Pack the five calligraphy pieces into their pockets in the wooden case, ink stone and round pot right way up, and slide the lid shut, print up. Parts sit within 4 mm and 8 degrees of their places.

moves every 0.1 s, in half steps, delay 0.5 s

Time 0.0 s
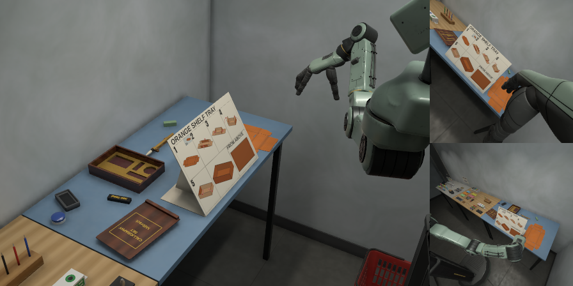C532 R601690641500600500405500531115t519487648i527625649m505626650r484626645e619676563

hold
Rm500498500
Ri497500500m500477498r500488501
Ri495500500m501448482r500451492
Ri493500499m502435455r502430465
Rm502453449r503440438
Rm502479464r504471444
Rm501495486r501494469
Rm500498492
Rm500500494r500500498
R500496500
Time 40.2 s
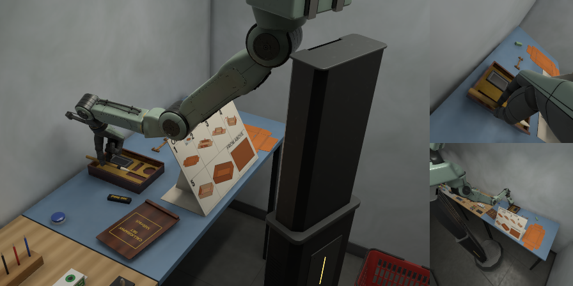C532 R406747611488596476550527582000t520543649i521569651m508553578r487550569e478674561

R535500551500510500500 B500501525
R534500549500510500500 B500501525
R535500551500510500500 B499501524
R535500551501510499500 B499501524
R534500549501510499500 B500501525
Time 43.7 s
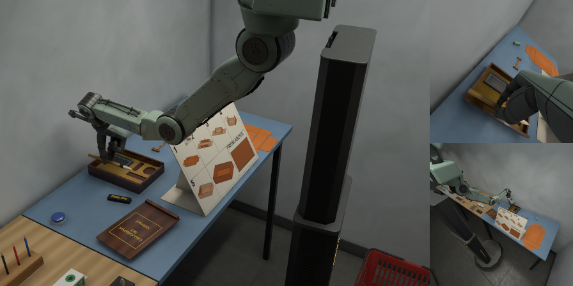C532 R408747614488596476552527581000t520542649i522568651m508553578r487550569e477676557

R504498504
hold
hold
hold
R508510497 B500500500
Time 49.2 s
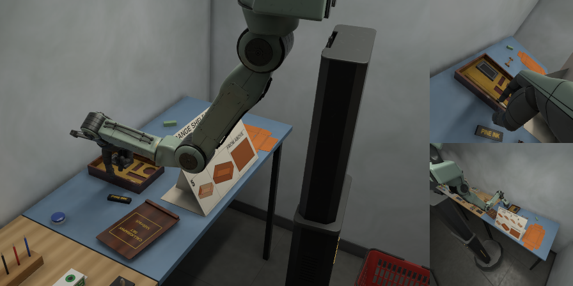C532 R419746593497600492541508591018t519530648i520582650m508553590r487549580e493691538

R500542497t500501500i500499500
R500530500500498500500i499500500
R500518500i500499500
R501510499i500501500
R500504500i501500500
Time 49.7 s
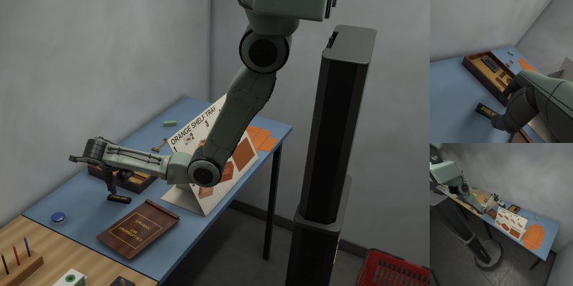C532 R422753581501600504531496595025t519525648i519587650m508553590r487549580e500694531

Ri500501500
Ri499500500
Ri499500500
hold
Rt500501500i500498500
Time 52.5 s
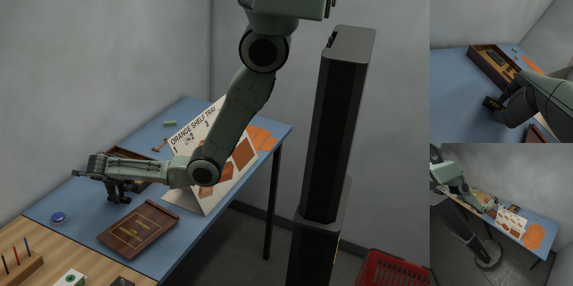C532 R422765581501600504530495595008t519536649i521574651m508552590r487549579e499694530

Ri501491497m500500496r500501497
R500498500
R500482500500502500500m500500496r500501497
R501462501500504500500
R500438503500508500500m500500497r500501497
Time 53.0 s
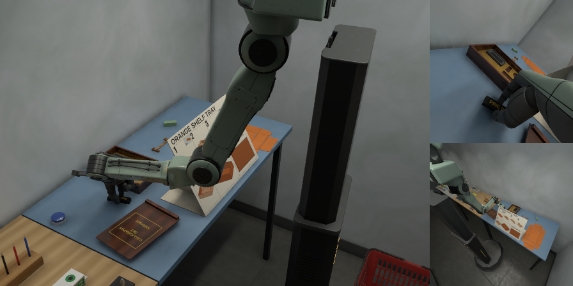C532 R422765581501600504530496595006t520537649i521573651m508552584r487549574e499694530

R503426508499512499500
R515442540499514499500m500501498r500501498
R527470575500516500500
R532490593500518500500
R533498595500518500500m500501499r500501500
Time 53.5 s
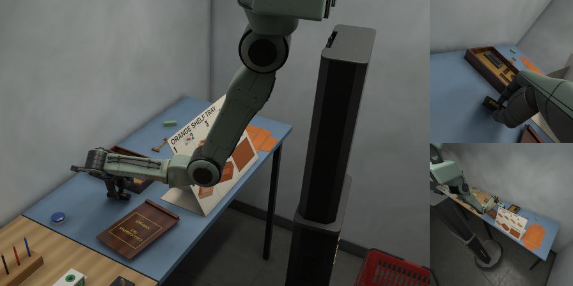C532 R422759581501600504532496595007t519537649i521573650m508552578r487550570e500694530

R530500581501516499500
R523500564501512499500
R517504547501508499500
R513508533503506500500
R508512518501504501500
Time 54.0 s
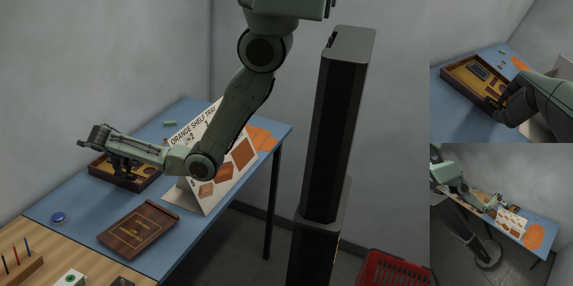C532 R429749600501600503547497588007t519537649i521573650m508553576r487551567e498693538

R502512507
R500508500
hold
hold
R500500500
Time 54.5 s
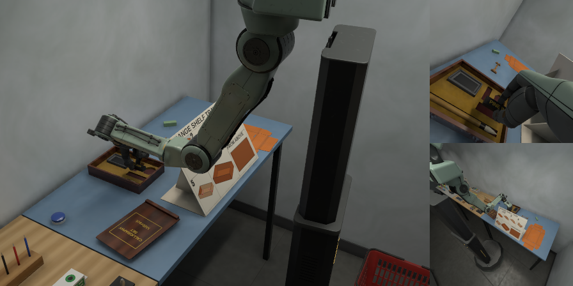C532 R433750612502600503553496584007t519537649i521573650m508554576r487552567e496691543

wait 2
R500512500498500496500
R500522500497500492500
R499526501497500492500
R499522501497500495500
R500518500496500496500
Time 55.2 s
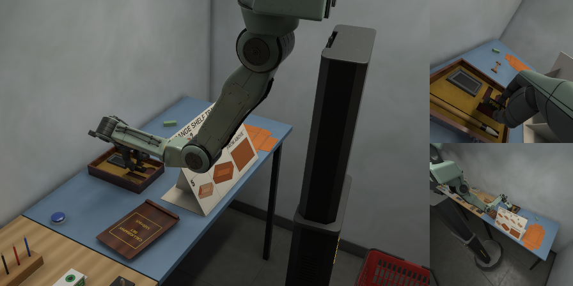C532 R433752612502600503554496584007t519537649i521573650m508554576r487552567e496691543

R500512500
R500508500
R500508500
R500508500
R499508501501500499500
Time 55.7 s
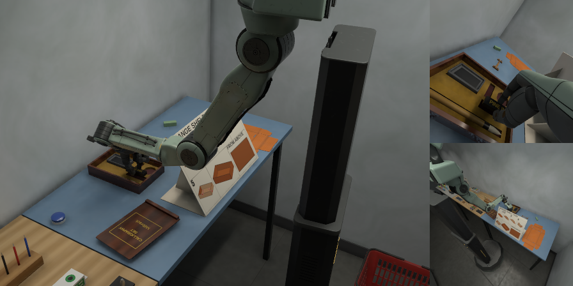C532 R434757612508600500553495584007t519537649i521573650m508554576r487552567e492689545

R497506503
R496502502500500500500
R499500501502500504500
R501502499503500508500
R504502498505500510500
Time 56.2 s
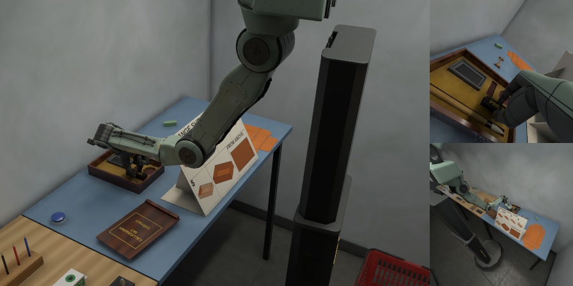C532 R433760612508600500553496584007t519537649i521573650m508554576r487552567e491688545

R504502498505500510500t500507498i501493498
Rt500502499i500498499
R501502499501500501500t500499500i500501500
hold
Rt500499500
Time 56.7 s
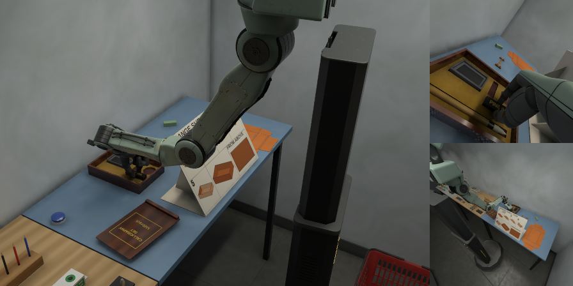C532 R433761613505600502554496584007t519537649i521573650m508554576r487552567e493690544

Rt500498500i500501500
Rt500496500i500503500
Rt500492500i499507499m500499503r500499503
Rt500492500m500499505r500499506
Rt500493500i499504500m500497507r500499506
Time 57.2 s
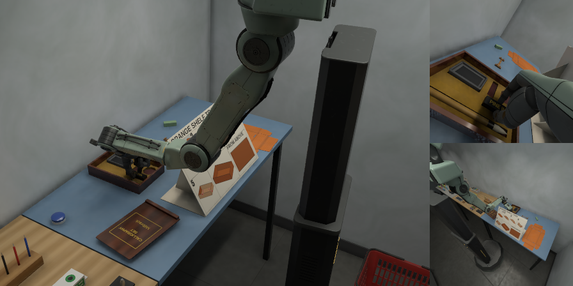C532 R433761613501600504554496584009t519536649i521575650m508554576r487552567e495691543

Rm500500508r500499507
Rt500497501r500499506
Ri500499500m500501505r500498505
hold
Rt500499501m500500503
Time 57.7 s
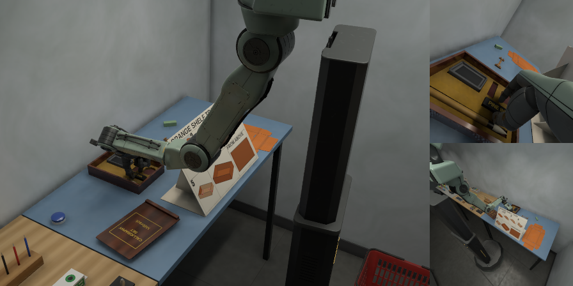C532 R433761613501600504554496584018t519530648i520581649m508553579r487551572e495691543

hold
R500502500t500501500
hold
hold
R500492500t500501500
R500476500t500501500
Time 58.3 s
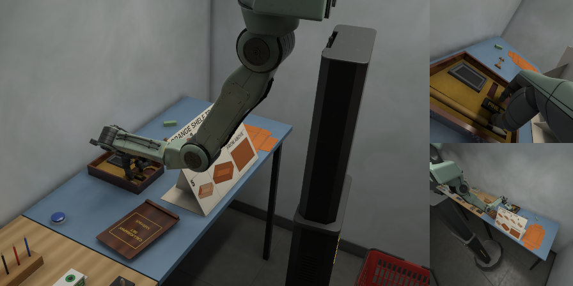C532 R433760613501600504554496584020t519528649i520582650m508552589r487548579e495691543

R494464489506502505500t500502500i500498500
R484460470512504516500t501506499i501494499m500500499r500500499
R476468455517504523500t500503500i500498500m499500501r500500501
R473486449517504526500t500503500i500498500r500500501
R475502453515504525500t500505499i501496499m500500498r500500498
R480508466512504519500t500501500i500499500m500501500r499500500
R486508477509504514500i500501500m500500501r500500501
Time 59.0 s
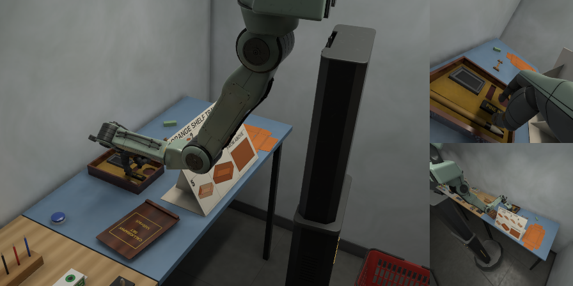C532 R431754610496600508555496583016t520531649i520580650m508552589r487548579e498693540

R491506484505502510500m500500502r500500501
R495504490503500505500
R497500495
hold
R500500500
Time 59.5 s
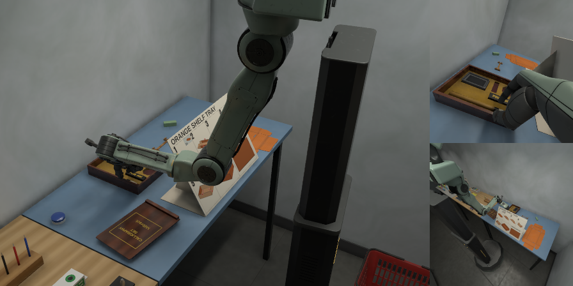C532 R425753600478595521559496581010t520535648i521577650m508553588r486548579e504695534

hold
hold
R500502500t500501500i500501500
R500512500i500499500
R500522500
R500524500t500503500
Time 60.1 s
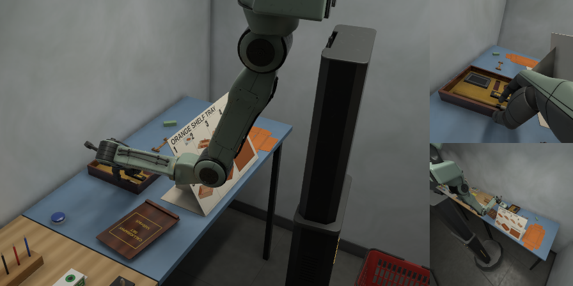C532 R424753598475594523559496580012t520534649i521578650m508552590r486548579e505696532

R500522500t500507499i500495499m500500498r500500498
R500518500t499500500i499501500m499500500r500500501
R500514500i500500501m500500501r500500501
Ri500501501m500500501
hold
Rt500502500i500498500
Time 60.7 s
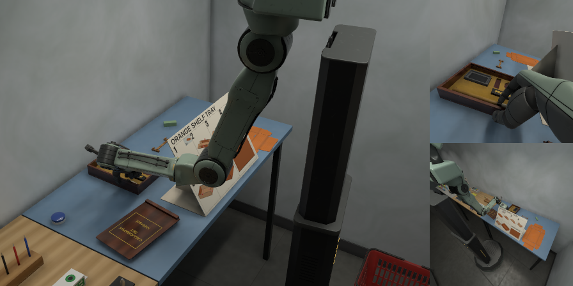C532 R424758598475594523559496580009t520536649i521578650m508552590r486548579e504696532

Rt500506500i500495500
Ri500494500
Rt500505500i500494500
Rt500505500i501494500
Rt500505500i501494500
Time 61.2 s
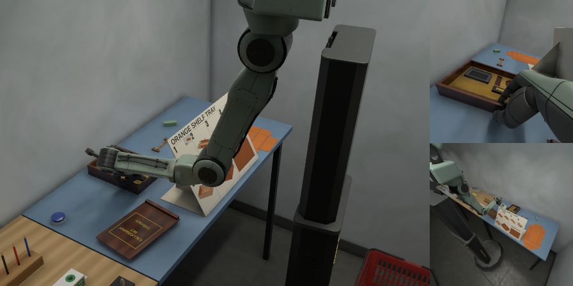C532 R424760598475594523559496580010t519536649i521577650m508552590r486548580e504696532

Rt500505500i501493500
Rt501504499i501496499
R501500501500502500500t501511496i502488495m500500497r500500497
Rt502518493i503482492m500499496r500500496
R500500500t502520492i503480491
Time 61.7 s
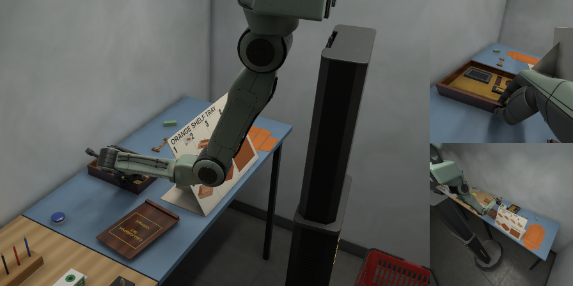C532 R424760598475594523559496580000t519542649i521569651m508552590r486548580e504696532

Rt502521492m500500496r500500496
Ri504480492m500500496
Rm500500496r500500497
Rt503520493m500500496r500501497
hold
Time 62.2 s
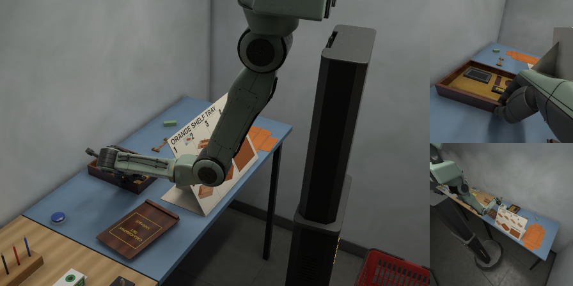C532 R424760599475594523560496580000t519545649i522565650m508552587r486548577e504696533

Rm500500496r500501497
R499496501
Rm500501497r500501497
hold
hold
